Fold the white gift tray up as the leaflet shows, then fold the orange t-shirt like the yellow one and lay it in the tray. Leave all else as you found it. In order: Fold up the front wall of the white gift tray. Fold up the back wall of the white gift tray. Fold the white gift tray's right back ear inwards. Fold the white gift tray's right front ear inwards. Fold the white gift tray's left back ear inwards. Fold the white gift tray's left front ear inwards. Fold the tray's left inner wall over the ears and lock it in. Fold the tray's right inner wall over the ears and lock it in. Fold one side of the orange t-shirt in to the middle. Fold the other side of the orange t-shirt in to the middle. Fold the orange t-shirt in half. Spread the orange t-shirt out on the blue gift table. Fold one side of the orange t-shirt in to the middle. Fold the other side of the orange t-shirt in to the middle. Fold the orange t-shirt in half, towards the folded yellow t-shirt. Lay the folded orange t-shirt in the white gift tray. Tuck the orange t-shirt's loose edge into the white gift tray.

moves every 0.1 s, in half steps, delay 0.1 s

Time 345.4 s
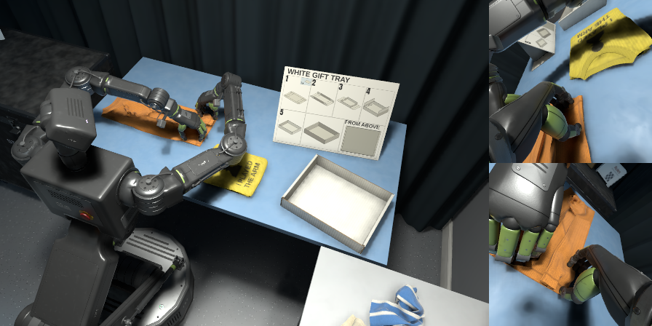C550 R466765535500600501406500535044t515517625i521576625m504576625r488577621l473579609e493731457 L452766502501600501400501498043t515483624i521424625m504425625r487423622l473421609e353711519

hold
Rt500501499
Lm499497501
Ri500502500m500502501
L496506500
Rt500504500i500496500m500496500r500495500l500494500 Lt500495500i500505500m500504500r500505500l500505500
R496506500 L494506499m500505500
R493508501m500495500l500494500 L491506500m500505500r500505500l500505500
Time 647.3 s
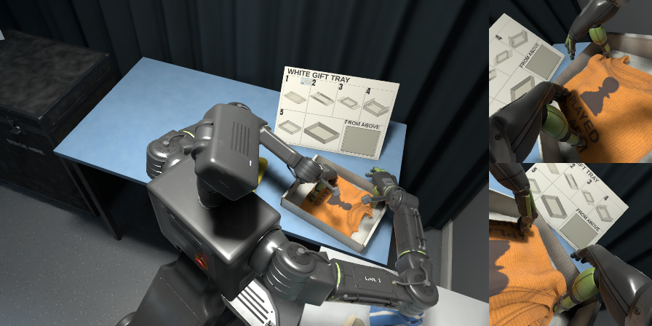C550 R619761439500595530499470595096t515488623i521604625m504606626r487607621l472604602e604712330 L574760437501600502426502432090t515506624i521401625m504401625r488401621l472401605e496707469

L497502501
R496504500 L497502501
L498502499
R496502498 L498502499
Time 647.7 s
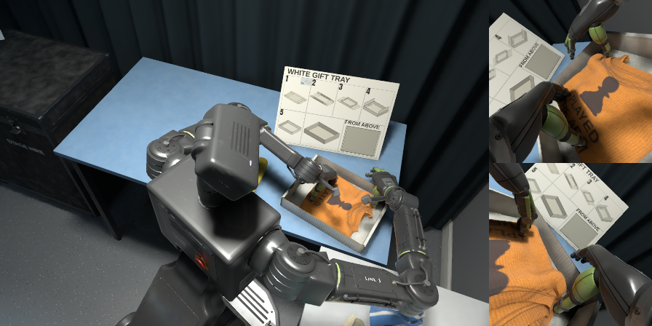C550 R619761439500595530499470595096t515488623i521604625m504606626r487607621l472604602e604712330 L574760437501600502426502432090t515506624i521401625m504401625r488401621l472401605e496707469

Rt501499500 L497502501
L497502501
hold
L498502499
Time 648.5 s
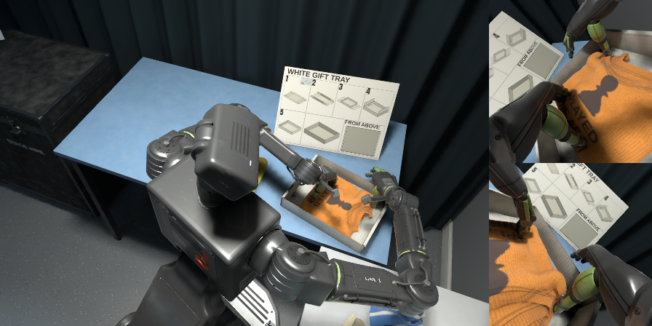C550 R619761439500595530499470595096t515488623i521604625m504606626r487607621l472604602e604712330 L574762437501600502426502432090t515506624i521401625m504401625r488401621l472401605e496708469

hold
L498500499
R498504499
hold
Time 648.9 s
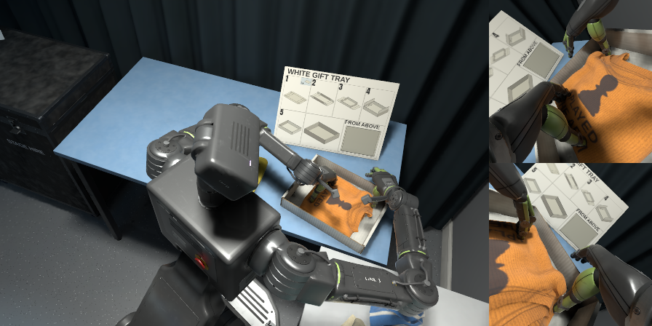C550 R619761439500595530499470595096t515488623i521604625m504606626r487607621l472604602e604712330 L574763437501600502426502432090t515506624i521401625m504401625r488401621l472401605e496708469

Rt500498499
L497498501
L495500502
L491500505
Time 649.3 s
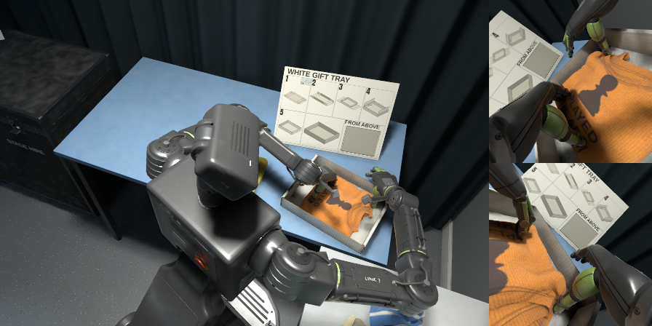C550 R619761439500595530499470595096t515488623i521604625m504606626r487607621l472604602e604712330 L574763437501600502426502432090t515506624i521401625m504401625r488401621l472401605e496708469

L491502505t500499500
L493502506
L494502504
L492500503
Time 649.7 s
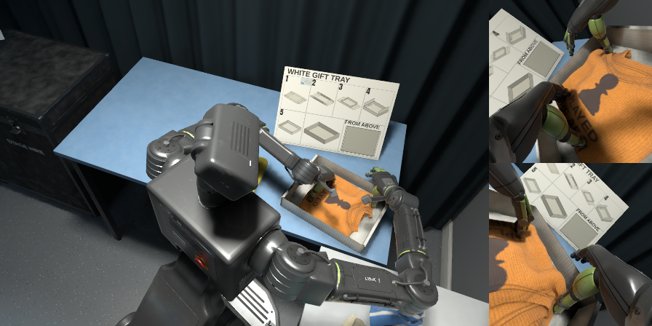C550 R619761439500595530499470595096t515488623i521604625m504606626r487607621l472604602e604712330 L573763438501600501426502432090t515505624i521401625m504401625r488401621l472401605e495708470

L491500505
L491500505t499500500
L491500505
L491502505
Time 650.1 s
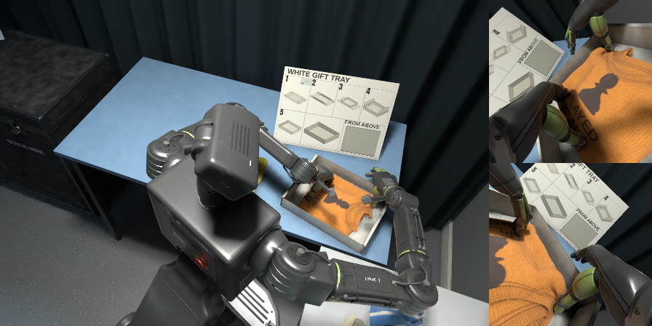C550 R619761439500595530499470595096t515488623i521604625m504606626r487607621l472604602e604712330 L572763439501600501426502432090t515505624i521401625m504401625r488401621l472401605e493708471

Rt499499499 L493500506
Rt499498499 L494500504t499500500
Rt499496498 L492500503
R496502498t500495498 L491500505
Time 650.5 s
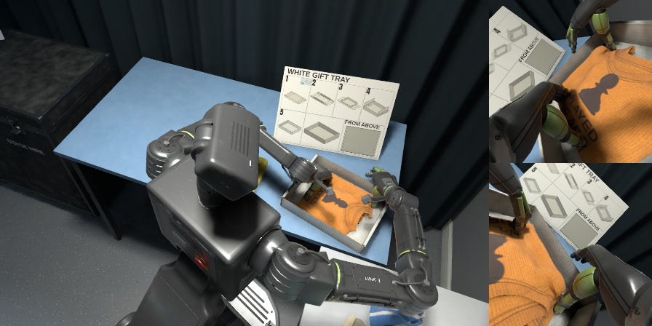C550 R619761439500595530499470595096t515488622i521604625m504606626r487607621l472604602e604712330 L570764439501600501426502432090t515506624i521401625m504401625r488401621l472401605e492708471

Rt500496498 L491500505
R496504498 L492500503
Rt501499499 L495500502
hold
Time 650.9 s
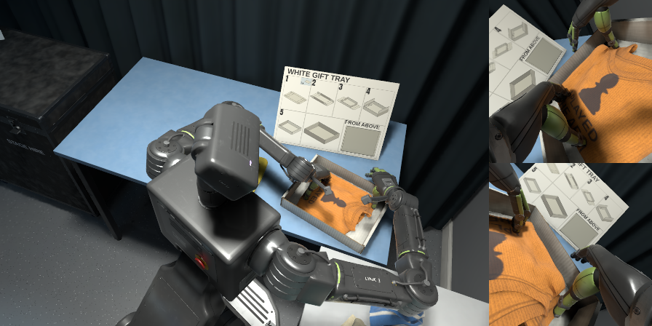C550 R619762439500595530499470595096t514485621i521604625m504606626r487607621l472604602e604712330 L569764440501600501426502432090t515506624i521400625m504401625r488401621l472401605e491708472

hold
Lm499499500
hold
L497502501t499501500
hold
R496504498
L498502499i500500501
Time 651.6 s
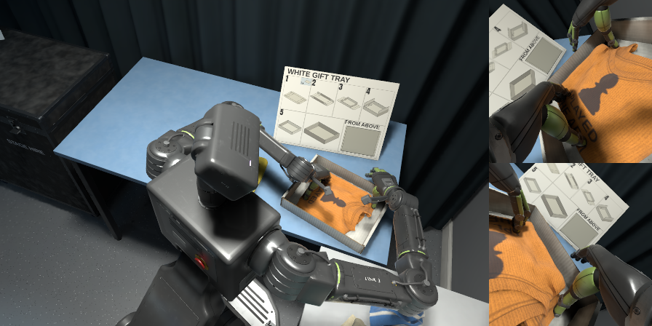C550 R619762439500595530499470595096t514485621i521604625m504606626r487607621l472604602e604712330 L569764440501600501426502432091t515506625i521400625m504400625r488401621l472401605e491708472

Rt502499500
L495502502
Lt499500500r500502500l500502501
L492502503t500495501i500502500m500502500r500505500l500504502
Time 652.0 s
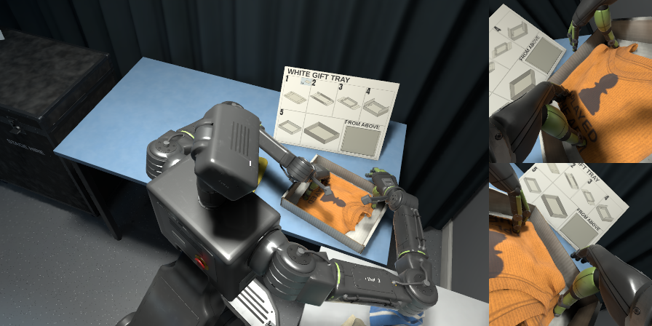C550 R619762439500595530499470595096t514486621i521604625m504606626r487607621l472604602e604712330 L569764440501600501426502432091t515506625i521400626m504400625r488401621l472401605e491708472

L492504503t500490502i500504501m500503501
L492504503t500490502i500505501
L494502504m500502500
L493502506t500495500i500502500
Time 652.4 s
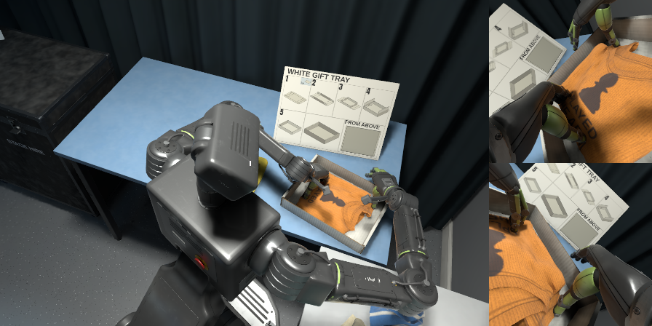C550 R619762439500595530499470595096t514486621i521604625m504606626r487607621l472604602e604712330 L568764441501600501426502432082t516500626i521403626m504402626r488405621l472405607e490708473

L492504503
L492502503t499500500
L492502503t499501500m500501500r500502500l500501501
L494502504t499503499i499500500
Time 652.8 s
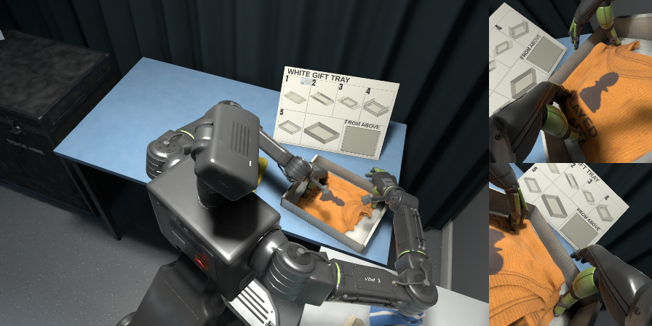C550 R619762439500595530499470595096t515485621i521604625m504606626r487607621l472604602e604712330 L568764441502600502426502432079t516497626i521404626m504403625r488405621l472405607e489708473

Lt499503499
Rt502499499 Lt499504499i500499499
hold
Ll500501500
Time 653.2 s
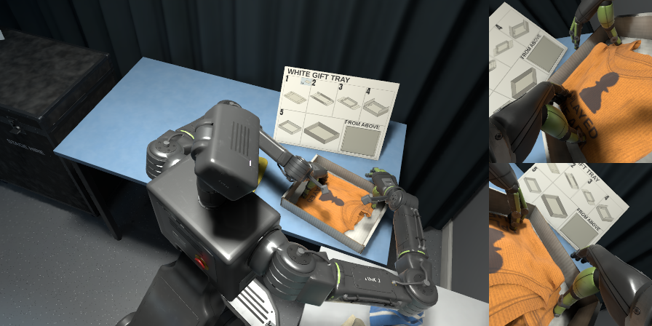C550 R619762439500595530499470595096t515485621i521604625m504606626r487607621l472604602e604712330 L567765442502600502426502432082t516500625i521403626m504403625r488407621l473406607e489708474

Rt502498500 Lr500501500
Rt502498500
hold
Lt499502499
hold
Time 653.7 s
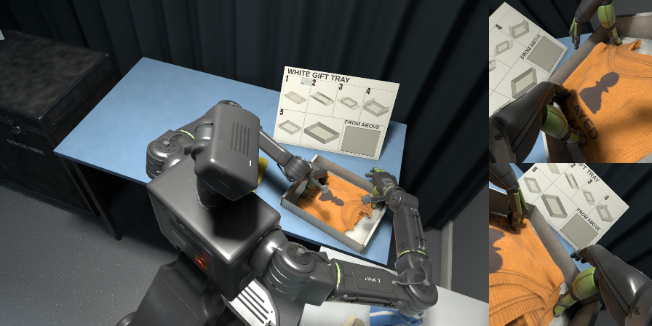C550 R619762439500595530499470595096t515485621i521604625m504606626r487607621l472604602e604712330 L567765442502600502426502432083t516501625i521403625m505403625r488408621l473407607e489708474

Ll500500501
Lt499501500i500501500r500502500l500501501
Lt499500500m499501500
hold
hold
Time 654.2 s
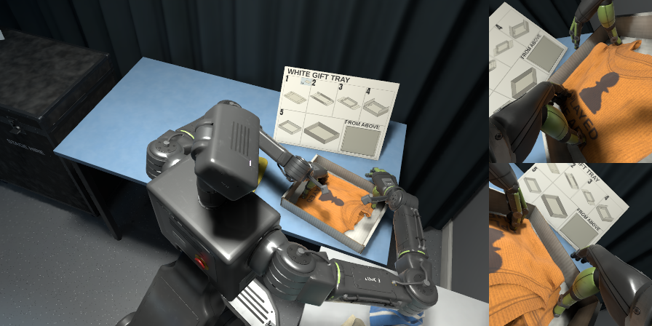C550 R619762439500595530499470595096t515485621i521604625m504606626r487607621l472604602e604712330 L567765442502600502426502432083t516501625i521404625m504404625r488409621l473408608e489708474

Lm500501500
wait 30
R496502498 L496500498
R496498498 L498496499
R496490498 L498488499
R496482498 L498482499
R497474501 L498474499
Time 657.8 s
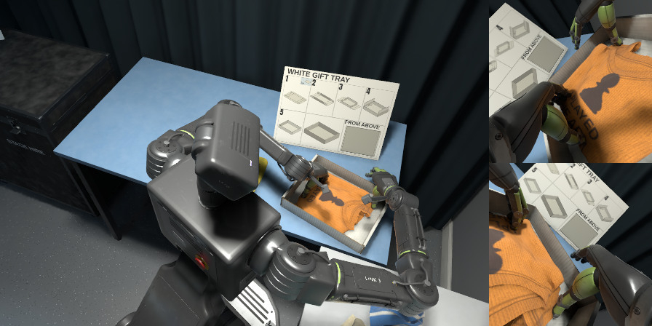C550 R619761439500595530499470595096t516484621i521604625m504606626r487607621l472604602e604712329 L567763442501600502426502432082t515501625i521404625m504404625r488410621l473408608e489708474

R497470501t499502502 L498470499
R498468499t498503502 L498468499i500501500
R498466499t499503502 L498466499t500504500i500497500m500496500r500491500l499492497
R498462499 L498462499
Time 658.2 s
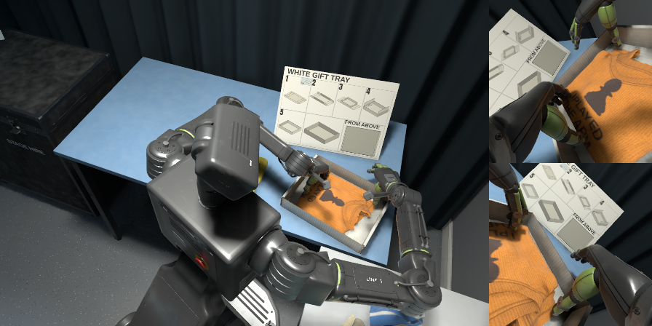C550 R619755439500595530499470595096t515487623i521604625m504606626r487607621l472604602e605710329 L568757442501600502426502432082t515502625i521404625m504404625r488409621l473408608e490705474

R499460497t500501500 L496462498l500494497
R501458494 L491458500
R501454489498500499500 L487456500
R504452482496500500500 L480450500501500498500
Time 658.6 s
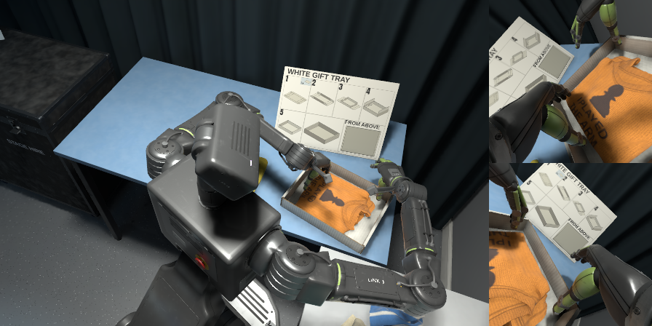C550 R620746438500595530499470595096t515488623i521604625m504606626r487607621l472604602e605707328 L567749441501600502426502432090t515505625i521401625m504401625r488401621l473403606e490700475

R508448477496500500500 L475446502
R508444473496500500500e505468485 L471444502501500498500
R510440469494500499500 L467442500
R512436466491500500500 L462438500501500498500
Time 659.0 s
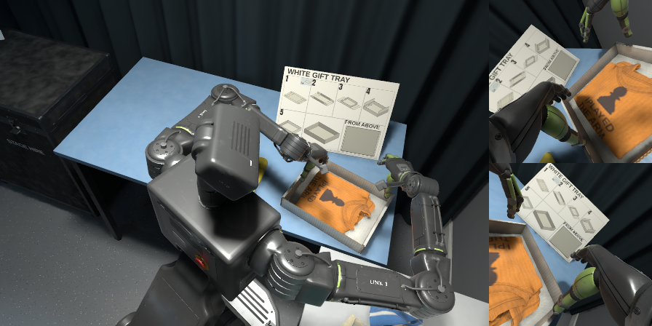C550 R622735433500596527499473596096t515488623i521604625m504606626r487607621l472604602e606701324 L561737442503600502426504433090t515505625i521401625m504401625r488401621l473403606e487694478

R513436464491500500500 L460436501501500498500
R513434462491500500500 L457436502503500499500
R513438462491500500500 L459438503503500499500
R510452469 L468452503501500498500
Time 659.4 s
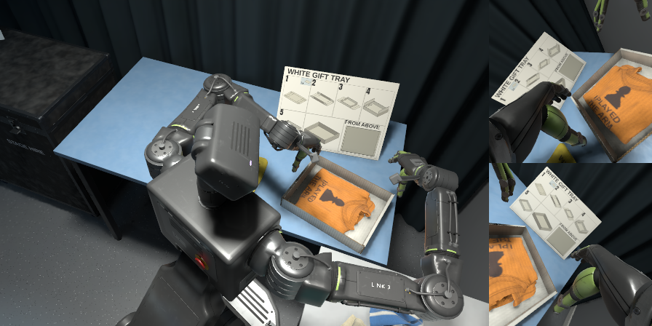C550 R625721424500598521499479598096t515488623i521604625m504607626r487607621l472604602e607695320 L553724442504600504426506433090t515505625i521401625m504401625r488401621l473403606e482687480

R505468480496500498500 L478468501
R502484492 L489484499
L496494500
hold
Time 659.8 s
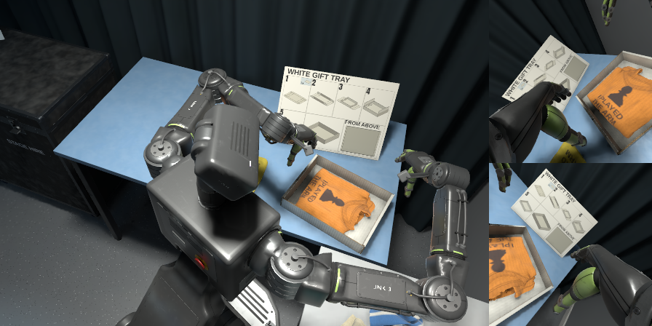C550 R627716420500598518499482598096t515488623i521604625m504607626r487607621l472604602e607692319 L549718442505600504426506433090t515505625i521401625m504401625r488401621l473403606e479683481

hold
hold
hold
hold
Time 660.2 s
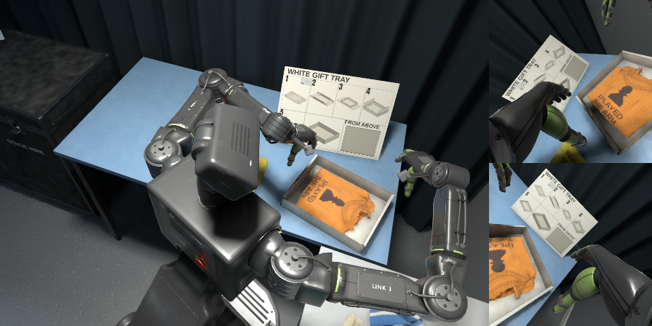C550 R627716421500598518499482598096t515488623i521604625m504607626r487607621l472604602e607692319 L549718442505600504426506433090t515505625i521401625m504401625r488401621l473403606e479683481

hold
hold
hold
hold
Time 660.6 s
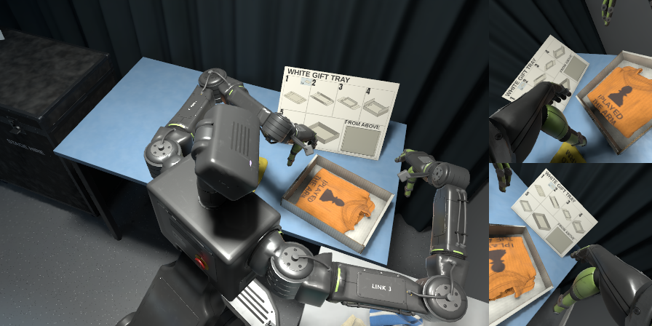C550 R627716421500598518499482598096t515488623i521604625m504607626r487607621l472604602e607692319 L549718442505600504426506433090t515505625i521401625m504401625r488401621l473403606e479683481

done
